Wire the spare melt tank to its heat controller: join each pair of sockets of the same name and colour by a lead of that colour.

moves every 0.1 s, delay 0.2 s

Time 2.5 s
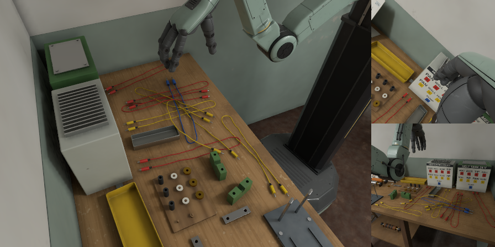C548 R503602405500600500416500445115t519487648i527625649m505626650r484626645e572615443

hold
Rm500498500
Ri497500500m500477498r500488501
Ri495500500m501448482r500451492
Ri493500499m502436455r502430465
Rm502454450r503441438
Rm502480465r504473445
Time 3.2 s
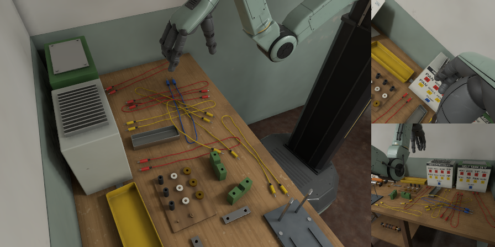C548 R503602405500600500416500445099t519487648i523624649m506585640r483592643e572615443

hold
Rm500498492r500500491
Rm500500494
B500500495
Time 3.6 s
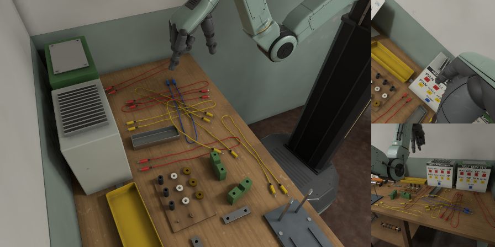C548 R503602405500600500416500445081t520487647i520621650m508552595r487549581e572615443

B500500484
B500500469
R499500502 B500500457
R499500503 B500500451
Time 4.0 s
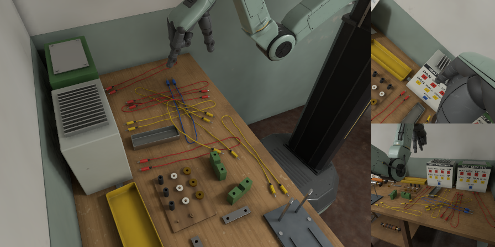C548 R500602412500600500414500449081t520487647i520621650m508553590r487549580e570615448

B500500451
B500500457
B500500468
B500500483
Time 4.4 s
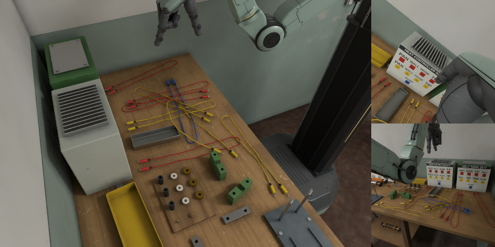C548 R491602436500600500408500461081t520487647i520621650m508553590r487549580e566615459

R500500497 B503500493
B513500491
B527500480
R496502501 B538499470
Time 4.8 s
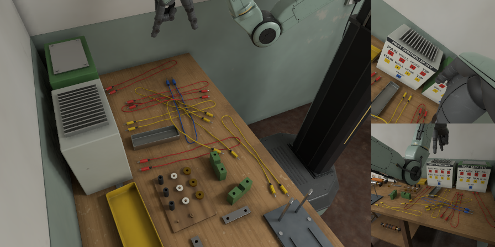C548 R489602443500600500406500466081t520487647i520621650m508553590r487549580e565615465

B546498463
B550498461
B548498464
B542499468
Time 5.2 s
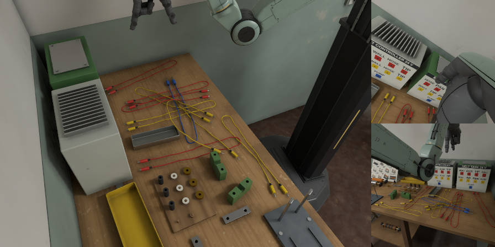C548 R468602456500600500403500475081t520487647i520621650m508553590r487549580e549615469

B534499475
B522500483
R502499499
hold
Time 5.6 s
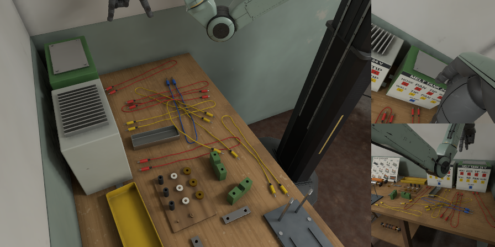C548 R449602468501600500401501484081t520487647i520621650m508553590r487549580e530614475

hold
hold
hold
Ri500501500
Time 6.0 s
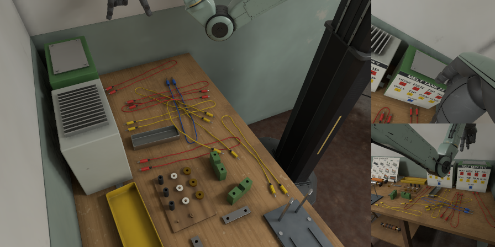C548 R450601469500600500401500485081t520487647i520621650m508553590r487549580e528614476

R501503501499503500500t500503501i500497500
R504505502498507501500t500507501i500494500
R506510502498511501500t500510501i500491500
R505515503497514501500t500511500i500490500
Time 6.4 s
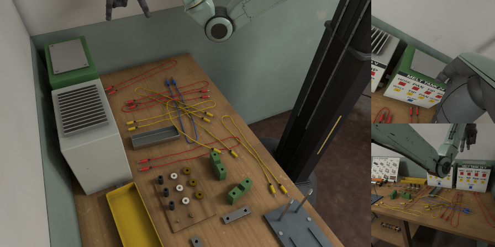C548 R449603469500600499401500488078t520488648i520618650m508553590r487549580e528615475

R504518503496516501500t500510500i500490500
R505518504496517500500t500510500i500490498
R507517504496517500500t500510500i500489492
R507516503496516501500t500510495i501490486
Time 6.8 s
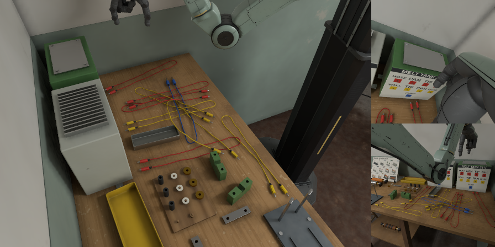C548 R452610470498600494401498510058t520502649i520606650m508553590r487549580e534621474

R506517503496516501500t501511488i502491483
R505518504497517501500t501510484i502491488
R505518504497517501500t501507487i501491495
R506518503496517501500t501506491i501490499
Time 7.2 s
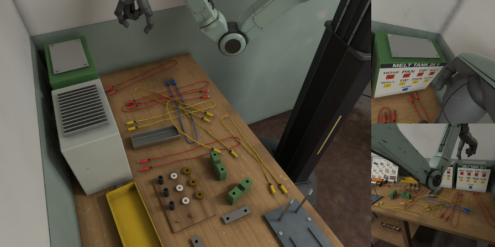C548 R454617472494599488407499536036t521517641i522591633m508553590r487549580e540628472

R507517503497517502500t501508495i501495500
R507517504497517502500t501510498i501496500
R506517503497516503500t500509499i500498500
R506518503498516503500t500500501i500497500
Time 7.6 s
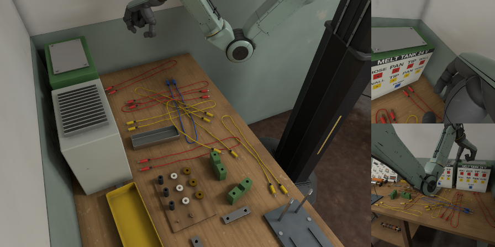C548 R457625473488598485419499559022t522526629i523581630m508553590r487549580e547633469

R506518503498517503500t500497499i500496499m500500498r500500498
R505517503498517503500t500499500i500499500m500500499r500499500
R506517503498517503500t500504499i500501500m500500501
R506517503498517503500t500503499i500499499m500500501r499500500
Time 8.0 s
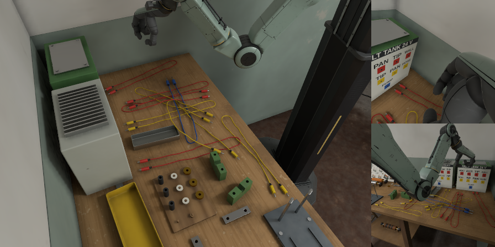C548 R459633475479597485438499578017t522529629i523578630m508553589r487549579e554638467

R506518503498517503500t500501500i500501500r500501500
R505517503498516503500
R506518503498516503500t500502500i500498500m500500499r500500499
R506518503499517504500t501505498i501495498m500500496r500500496
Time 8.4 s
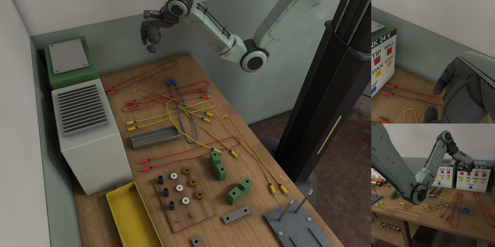C548 R461641476471595488460499592015t522532628i523578630m508553590r486548579e560641465

R506518503500517504500t500501500i500501500m500500501r500500501
R506518502500517503500m500500502r500500502
R505517503500517504500
R505517503500517504500
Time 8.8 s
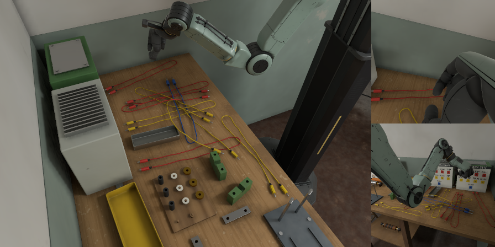C548 R464649478463593495485499599011t522535628i524577629m508552588r487548578e564643464

R506517503501516504500
R506517503501516504500
R505518502500517504500
R505517502500517503500
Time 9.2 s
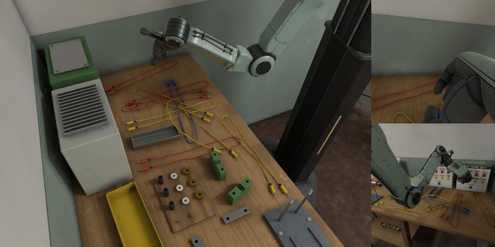C548 R466656480457590506511498599013t522533628i523579630m508553590r486549580e566644462

R505517503501517503500
R505519504501517504500
R506523504501517504500
R508527505501517503500
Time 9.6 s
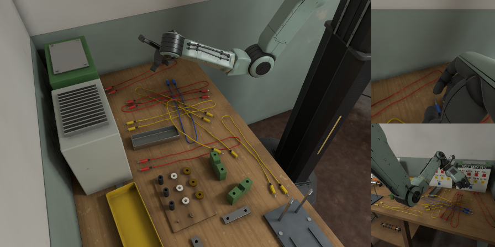C548 R468664482455587519537499593013t522533628i523579630m508553590r486549580e565644460

R510532506501516503500
R511536507502516503500
R511536507502515503500
R509531506501512502500
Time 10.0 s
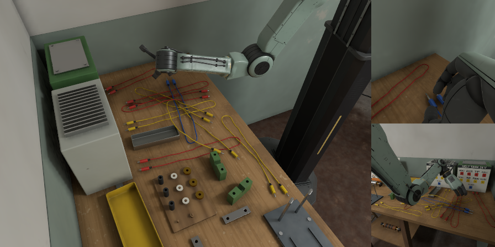C548 R472677485457584532560500580013t522533628i523579630m508553590r486549580e564643460

R507523505501509501500
R505514503500506501500
R502506501
hold
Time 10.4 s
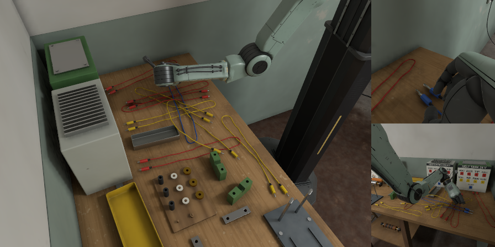C548 R476689488461582542573500568013t522533628i523579630m508553590r486549580e562642460

R500500500500500500500
hold
hold
R500502501499503499500
R501505501498506498500
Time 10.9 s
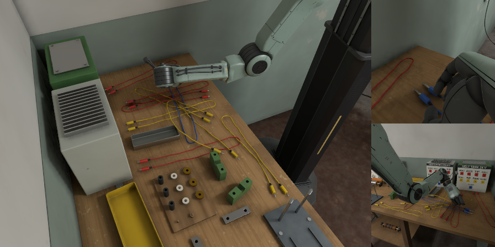C548 R476690488461582542574500568013t522533628i523579630m508553590r486549580e562642460

R502510502496509497500
R503514502495511496500
R502515502496510496500
R502516502497507497500
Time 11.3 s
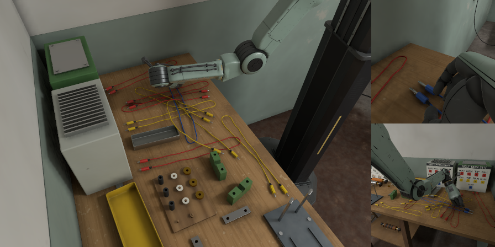C548 R477694489468585543581500559013t522533628i523579630m508553590r486549580e557639460

R502515501498504499500
R500512502
R498506507
R497502512
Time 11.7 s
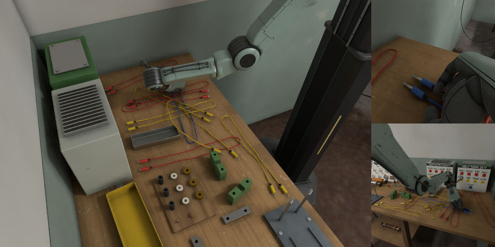C548 R478701489475587542586500551013t522533628i523579630m508553590r486549580e551635460

R496500514
R497500514
R497501513
R497502511i499500501
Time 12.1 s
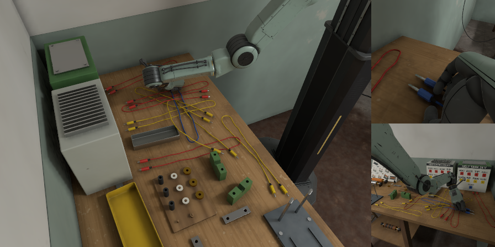C548 R477702494475587542586500551013t522533628i523579630m508553590r486549580e549635462

R499503505
R501505499
R501507497
R501507498
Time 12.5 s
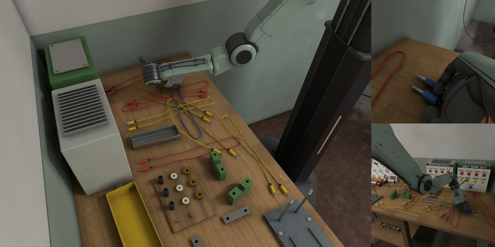C548 R476702498475587542586500551013t522533628i523578630m508552590r486549580e548634464

R500506499i499502501
hold
hold
hold
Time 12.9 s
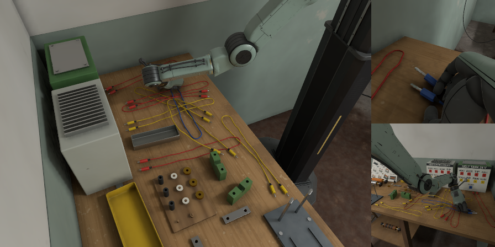C548 R476703497476587542586499551013t522533628i523578630m508553590r486549580e548633463

Rt500502500i500499501
Rt500505500i500496500
R500504500
Ri500496500
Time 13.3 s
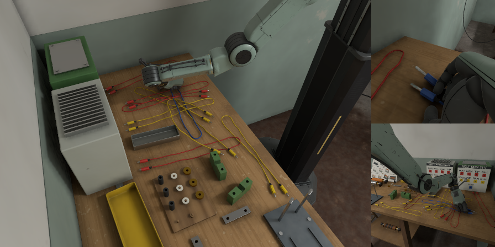C548 R476703497476587542586499551012t522534629i523578630m508552590r486549580e548633463

Rt500502500i500496501
Ri500496501
Rt500502500i500496501
Rt500502500i501495500
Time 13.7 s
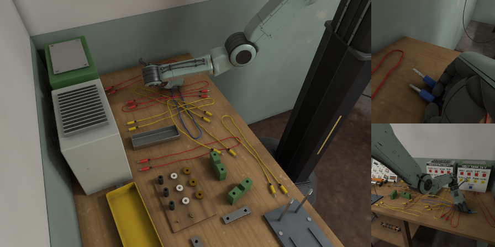C548 R476703497476587542586499551005t522539629i524573630m508552590r486549580e548633463

Rt500503500i501495500
Rt500504500i501496500
Rt500502499i500498499m500500499
Rt501506497i501495497m500500497r500500497
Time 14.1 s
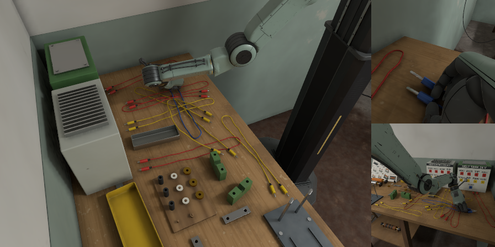C548 R476703497476587542586499551001t522540629i525569631m508552590r486549580e548634463

Rt501509495i501491495m500499496r500500496
Rm500500496
Rm500500496r500500497
Rm500500496r500500497
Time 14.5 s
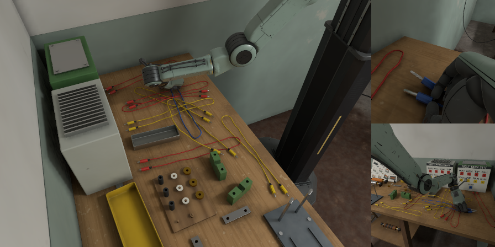C548 R476703497476587542586499551000t522541629i525568630m508552587r486549577e548634463

Rt501510495m500500496r500500497
Rm500500496r500501497
Rm500500496r500501497
R499501500500500500500
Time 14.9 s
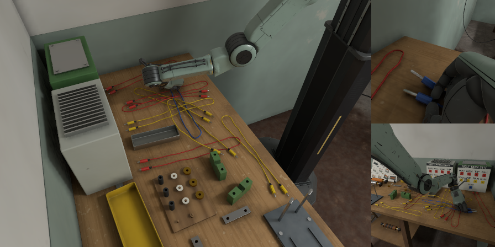C548 R476703497476587542586499551000t522541629i525567630m508552582r486549574e548634463

Rm500501497r500501497
hold
R500501500m500501498r500501497
hold
